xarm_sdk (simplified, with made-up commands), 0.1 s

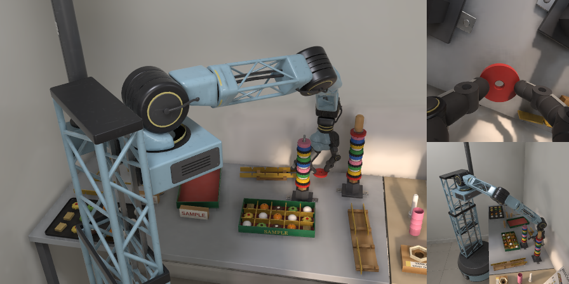R 836 196 831, -3 1 -100, -93 37 3, 31, tips 0 -23 176, 30 104 172, 0 31 178, -30 108 170. Base. Camera -409 -1048 2009, 44 74 -51, 84 -54 -6
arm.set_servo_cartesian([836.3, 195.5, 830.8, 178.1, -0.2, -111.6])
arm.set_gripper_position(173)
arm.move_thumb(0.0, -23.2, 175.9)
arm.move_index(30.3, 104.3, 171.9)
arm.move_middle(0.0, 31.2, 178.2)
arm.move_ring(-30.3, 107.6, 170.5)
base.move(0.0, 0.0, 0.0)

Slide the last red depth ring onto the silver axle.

arm.set_servo_cartesian([833.8, 196.0, 839.7, 178.1, -0.2, -112.4])
arm.set_gripper_position(93)
arm.move_thumb(0.0, -16.1, 173.2)
arm.move_index(30.3, 99.4, 174.8)
arm.move_middle(0.0, 19.2, 174.5)
arm.move_ring(-30.3, 105.5, 171.0)
